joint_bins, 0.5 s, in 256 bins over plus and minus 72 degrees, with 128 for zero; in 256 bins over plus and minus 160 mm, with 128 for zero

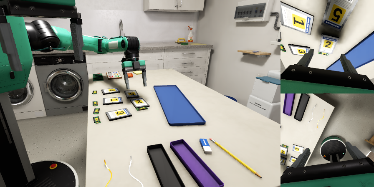R joints 111 12 -90 82 -70 97 -109, 577 31 1106, 0 0 -100, 0 -100 0, 110. L joints -46 74 48 123 84 -77 -9, 427 492 890, 31 -17 -94, 49 87 0, 82. Torso joints 562. Camera 908 -124 1163, -55 74 -38, 80 60 0

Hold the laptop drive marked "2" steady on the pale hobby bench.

128 128 128 128 128 128 128 255 128 129 121 125 128 139 119 190 128
